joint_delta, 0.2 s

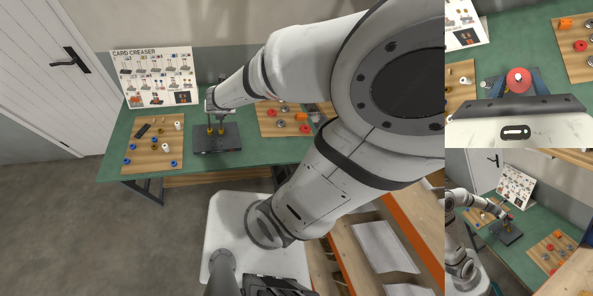R joints -37 1 135 -66 23 -89, 466 205 188, 64 3 -77, 6 -100 0, 54. Torso joints 449. Base. Camera -8 156 646, 53 5 -85, 9 -100 0

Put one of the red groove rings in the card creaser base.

R500553529297479718490 B500500500
